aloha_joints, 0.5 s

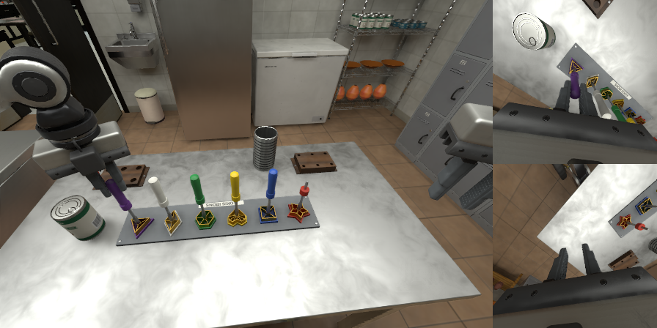R joints 101 75 -78 128 -74 106 79, 317 -286 229, 0 0 -100, 39 92 0, 28. L joints 113 68 -109 122 98 -88 89, 363 278 159, 0 0 -100, 59 -80 0, 16. Torso joints 261. Base. Head 3 43. Camera 123 4 456, 73 4 -68, 5 -100 0
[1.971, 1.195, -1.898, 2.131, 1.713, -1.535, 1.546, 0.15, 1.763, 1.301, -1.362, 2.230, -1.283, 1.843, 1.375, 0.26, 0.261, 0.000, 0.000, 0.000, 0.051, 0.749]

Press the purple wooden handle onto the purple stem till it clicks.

[1.936, 1.195, -1.912, 2.130, 1.679, -1.501, 1.545, 0.00, 1.762, 1.295, -1.363, 2.225, -1.284, 1.844, 1.376, 0.26, 0.260, 0.000, 0.000, 0.000, 0.051, 0.749]
